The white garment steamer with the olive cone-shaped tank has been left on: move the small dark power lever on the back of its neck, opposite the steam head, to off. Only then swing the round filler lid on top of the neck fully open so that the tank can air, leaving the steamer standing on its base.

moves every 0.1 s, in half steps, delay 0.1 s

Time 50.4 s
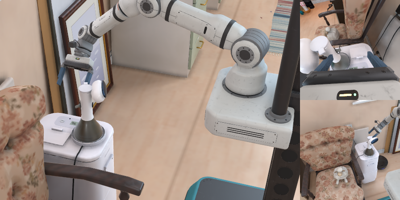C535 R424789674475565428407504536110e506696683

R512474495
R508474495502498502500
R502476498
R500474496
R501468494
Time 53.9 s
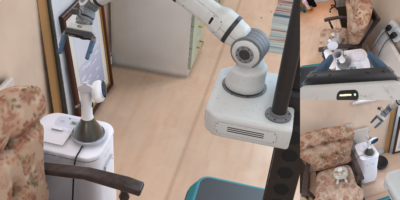C535 R427755678475567430406500533110e514672680

hold
hold
hold
hold
hold
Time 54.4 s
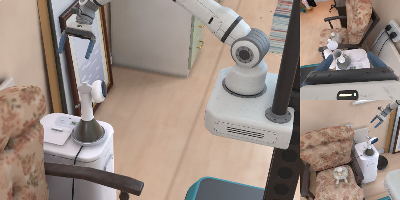C535 R427754678475567430406500533110e514672680

hold
hold
hold
hold
hold
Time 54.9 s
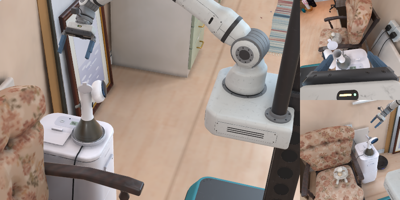C535 R427754678475567430406500533110e514672680

done
